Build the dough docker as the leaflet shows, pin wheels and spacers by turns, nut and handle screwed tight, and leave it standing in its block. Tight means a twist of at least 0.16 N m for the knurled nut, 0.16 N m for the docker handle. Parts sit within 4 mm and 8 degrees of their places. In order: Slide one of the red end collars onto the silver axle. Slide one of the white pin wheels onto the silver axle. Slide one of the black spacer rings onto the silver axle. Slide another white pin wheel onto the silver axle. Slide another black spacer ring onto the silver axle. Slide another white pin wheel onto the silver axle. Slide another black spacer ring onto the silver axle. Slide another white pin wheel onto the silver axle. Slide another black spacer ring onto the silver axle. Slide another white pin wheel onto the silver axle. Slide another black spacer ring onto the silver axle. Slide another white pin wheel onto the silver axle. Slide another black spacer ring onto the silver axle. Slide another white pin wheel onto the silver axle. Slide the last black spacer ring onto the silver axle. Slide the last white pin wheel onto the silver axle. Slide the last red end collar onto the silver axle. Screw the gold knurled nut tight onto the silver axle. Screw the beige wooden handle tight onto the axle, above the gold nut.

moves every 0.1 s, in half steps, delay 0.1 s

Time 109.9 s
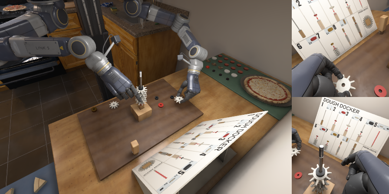C547 R485597349530591527566500425063t515492624i515599625m507543574r490540566l478539560e372552348 L546625368460591491478500598018t515478625i515435626m507455563r490458556l478458551e552568476

R448546526500508500500t500513500i500488500 L457432493
R450554535500510500500t500507500i500489500 L450420490501498498500
R468554549500512500500t500505500i500495500 L446414488e508438486
R496548561500512500500t500503500i500496500 L446414490500498500500e505436483
R523544568500512500500t500503500 L447416491500498500500e502438479
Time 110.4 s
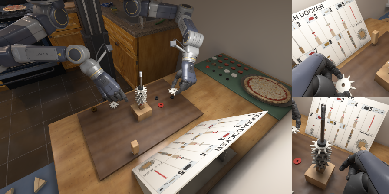C547 R473610357533591524559500419035t515512624i515580626m507543574r490540566l478539560e363563353 L534606366462592491476500597018t515478625i515435626m507455563r490458556l478458551e554554474

R543540577500512500500t500499500i500499500 L447414491501498498500e498438475
R552538581500512500500t500504500i500494500r500500499l500500499 L446412488e495438476
R552538581497512501500t500502500i500499500r499500500l501500500 L446414490e491440475
R547540574497510501500t500505500i500496500 L446420490500498500500e489446474
R541544563500508500500t500499500i500503500r500500501 L444430489e490472467
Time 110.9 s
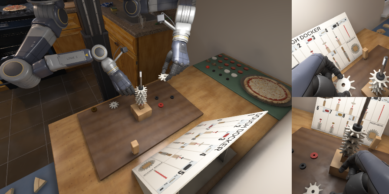C547 R485622378535591520549500413029t515515624i515575626m507543574r490540565l479539559e384580354 L520582362463592490474500597018t515478625i515435626m507455563r490458556l478458551e554536469

R529546545500506500500t500499500 L446444490501500498500e492486468
R516544529500504500500 L453462489e492490468
R509536515 L461478490e491486475
R502526505 L472490495e494490484
R499514502 L484496497
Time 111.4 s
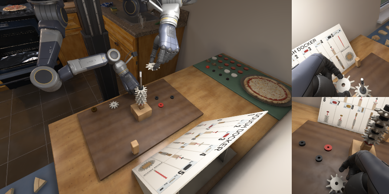C547 R492633388536592518545500410030t515515624i515578626m507543574r490540566l479539560e397590359 L507569359464593490474500596018t515478625i515435626m507455563r490458556l478458551e551529461

R497504501
L497500501
Lt502486497r500499500
hold
hold
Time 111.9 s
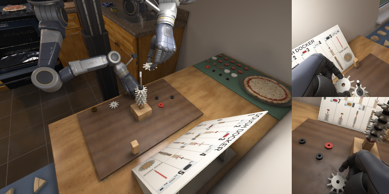C547 R492636389536591518545500410030t515515624i515578626m507543574r490540566l479539560e397591359 L504568359464593490474500596018t515478625i515435626m507455563r490458556l478458551e550528460

L491498501
L482500497
L472500495
L466500492
L468500493498498499500
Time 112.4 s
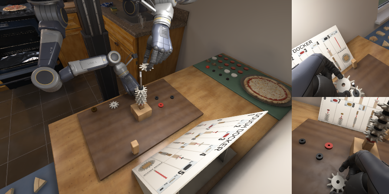C547 R492635389536591518545500411030t515515624i515578626m507543574r490540566l479539560e397590359 L500569357464593491474500596018t516478625i515435626m507455563r490457556l478458551e550528458

L472502495
L482504497
L494508499
L497510501
L499508502
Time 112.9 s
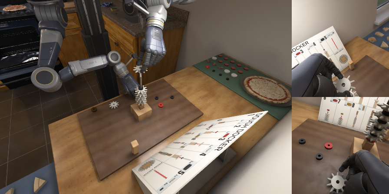C547 R492635389536591518545500411030t515515624i515578626m507543574r490540566l479539560e397590359 L496570356464593490473500596018t516478625i515435626m507455563r490457556l478458551e548527454

L499506502
L499504502e500498500
hold
hold
hold
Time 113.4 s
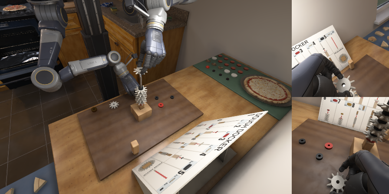C547 R492635389536591518545500411030t515515624i515578626m507543574r490540566l479539560e397590359 L496572356464593490473500596018t516478625i515435626m507455563r490457556l478458551e548527454

L497504501
L497510501
L497524503
L498540504
L499552502e504524495
L499558502e501524492
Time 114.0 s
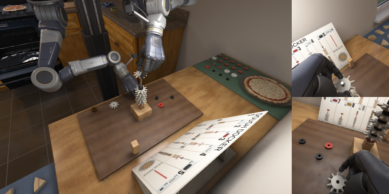C547 R492635389536591518545500411030t515515624i515578626m507543574r490540566l479539560e397590359 L495577356464593490473500596018t516478625i515435626m507455563r490457556l478458551e549530454

L497556501e501526492
L497542501e502524494
L497526501t499486497e502514496
L498512504
hold
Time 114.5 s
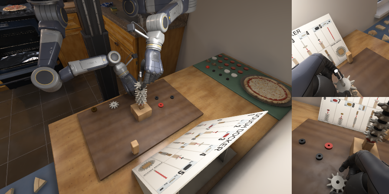C547 R492635389536591518545500411030t515515624i515578626m507543574r490540566l479539560e397590359 L496590356464593490473500596018t516478625i515435626m507455563r490457556l478458551e550536453

L499500502
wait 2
Lt501486497
Lt501491499i501505499m500500501
Lt500505502i499488503m500501503r500500501
Lt501518502i499474501m500501504r500500503l500501501
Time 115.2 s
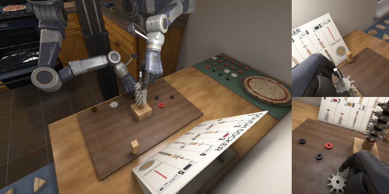C547 R492635389536591518545500411030t515515624i515578626m507543574r490540566l479539560e397590359 L496591356464593490473500596018t515477625i515434626m507455563r490457556l478458551e550536453

Lt499532499i499465498m500501506r500503505l501501503
Lt500527497i501472495m499501509r500501505l501501505
Lt500519496l500501504
Lr500500502
Lr500500502l500500502
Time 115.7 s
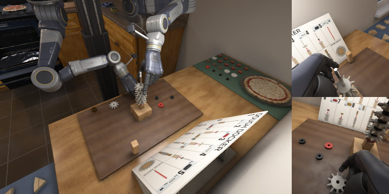C547 R492635389536591518545500411030t515515624i515578626m507543574r490540566l479539560e397590359 L496591356464593490473500596065t515508624i515399625m506457573r490459562l479460556e550536453

Lt500501500r500500502
Lr500500502
Lr500500502l500500502
Lt500492501i500502500r500501502l501501502
L503498503t500489501i500511500
L513496505t500487501
L528496512t500489497
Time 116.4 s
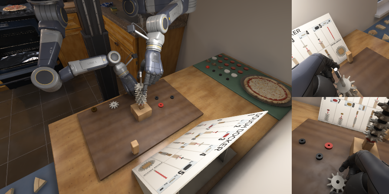C547 R492635389536591518545500411030t515515624i515578626m507543574r490540566l479539560e397590359 L496591356464593490473500596063t515508624i515402626m506457574r490459566l479461559e550536453

L541496515t500489491i500508488
L553506525t501487483i501511482e512508542
L560522532500496500500t501490485i501510484
L561540541499494502500t500489490i501509492
L557554546499492502500t499498499i500500501
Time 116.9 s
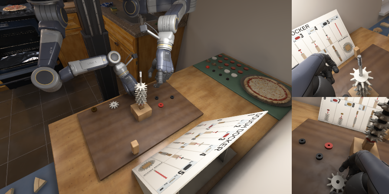C547 R492636389536591518545500411030t515515624i515578626m507543574r490540566l479539560e397590359 L509593361464593489472500596031t517486610i516422609m506457574r490460566l479461559e553538464

L556564548500492500500t500495499i501504499m501500498r500500498l500500498e507534555
L553566549499492502500t501496499i501504499m501500500r501500500l500500501e504532556
L552568551499490502500t500499499i500504498r501500500l500500501
L551570550499490502500t500500499i500502500m500500501r500500501l500500501
L551570550500492500500i500501500
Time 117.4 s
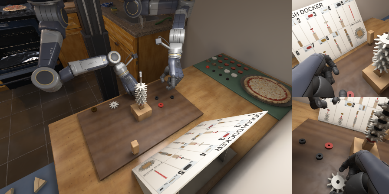C547 R492636389536591518545500411030t515515624i515578626m507543574r490540566l479539560e397591359 L525610374463592485464500593021t517479606i517428607m507457574r491460566l479461560e555549481

L551568548500492500500t500498499i500503499m500500499r499500499l500500498e491532546
L544568540499492502500t500500501i500501500m500500501r499500500l501500500
L533566534500494500500t500498500i500502500m500499500r500500499l500500499
L522558525500496500500t501499501i500499501m500500501r500500501l500500501
L512548512500496500500e495524502
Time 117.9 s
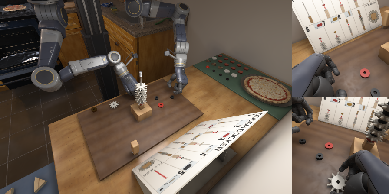C547 R492636389536592518545500411030t515515624i515578626m507543574r490540566l479539560e397590359 L537630386463591482457500590020t516478606i517430607m507457574r490460565l479461559e552560494

L504534506
L499520502
L497510501
hold
hold
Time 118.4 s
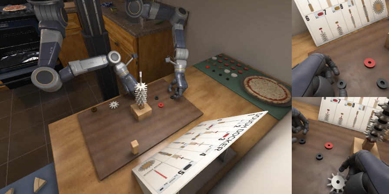C547 R492635389536592518545500411030t515515624i515578626m507543574r490540566l479539560e397590359 L539639388463591482456500590019t517477607i517429608m507457575r490460566l478461560e551564494

L498502499
L498508499
L497514497
L497518497
L498518499
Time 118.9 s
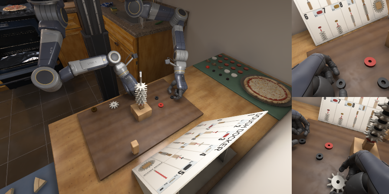C547 R492635389536592518545500411030t515515624i515578626m507543574r490540566l479539560e397590359 L539641387463591482456500590019t517477607i517429608m507457575r490460566l478461560e551566493

L497514501
L497510501
L497506501
hold
hold
L498502499t500495500i500505500
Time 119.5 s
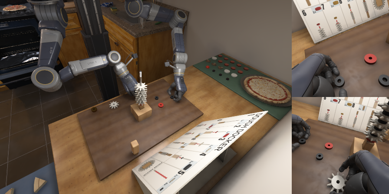C547 R492635389536592518545500411030t515515624i515578626m507543574r490540566l479539560e397590359 L539644387463591482456500590019t517477607i517429608m507457575r490460566l478461560e550568493

hold
Li500505500
Li501505500
Lt500497500i501505500
L498500499t500497500i501505500
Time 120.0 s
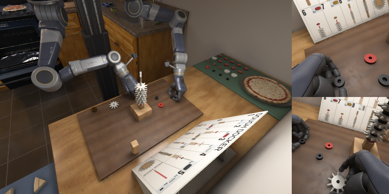C547 R492635389536592518545500411030t515515624i515578626m507543574r490540566l479539560e397590359 L539644387463591482456500590013t518474607i518436608m507457574r490460566l478461560e550568492

Lt500496500i501505500
Lt499495500i500505500
L497494501t500499499i500501499
L498486499t500497498i500502498m500500499r500500499l500500499
L494470498t500495497i501505496m500500497r500500497l501500497
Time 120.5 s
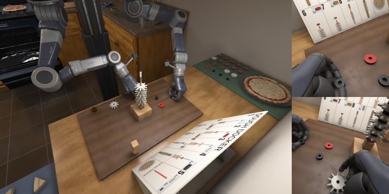C547 R492635389536592518545500411030t515515624i515578626m507543574r490540566l479539560e397590359 L539644387463591482456500590009t517472607i518440609m507457574r490460566l478461560e550568493

L491454496t500497499i501503498e509470495
L483438488t500499500m500500497r500500497
L473424482t499500499m500500497r500500497l500500498
L464418476i500504498m500500497
L458418471500502500500m500500497r500499497l500499498e512456472
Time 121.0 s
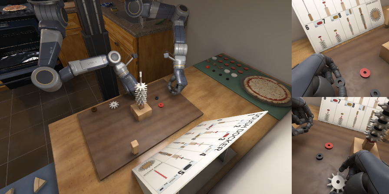C547 R492635389536592518545500411030t515515624i515578626m507543574r490540566l479539560e397590359 L536630384463591482456500590008t518471606i519439608m507457570r490460562l479461556e552561492

L453416467t500498499i500505498m500500497l501499498
L454416465t500497499i501505498m500500497r500499498l501499498
L453416467t500498499r500499498l500499498e506458459
L455416468t500498499m500499498r500499498e505452457
L455416468m500499498r500499498l500499498e501454457
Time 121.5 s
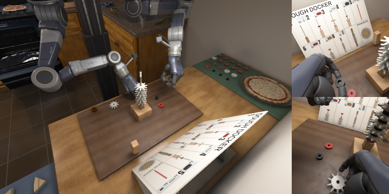C547 R492635389536592518545500411030t515515624i515578626m507543574r490540566l479539560e397590359 L523605374463591482456500590008t518471606i518439608m507457566r490459559l479459553e555549483

Re501502498 L453416467e498454454
L453416467t499497498i501506497m500499498r499499498e494452452
L455418468i501507497
L452430471i501506497
L452440471t499500499i501504498
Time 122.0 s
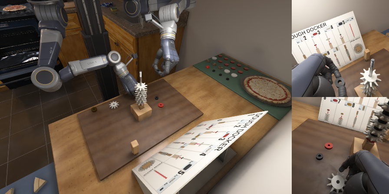C547 R492635389536592518545500411030t515515624i515578626m507543574r490540566l479539560e397590359 L512584366463591482456500590008t518470607i518439608m507455563r490458556l478459551e554535471

L454456474500502500500m500501502r500500501l500500501e486472455
L461470479m500501503r500500502l500501502e486476461
L471484486
L481494494m500500502r500500502
L490498498
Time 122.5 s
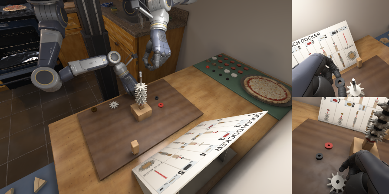C547 R492636389536591518545500411030t515515624i515578626m507543574r490540566l479539560e397590359 L501574359463591483457500590008t518471606i518439608m507456565r490458558l478459553e550528460

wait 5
L499500502
hold
hold
hold
R498502499500502500500 L490500498
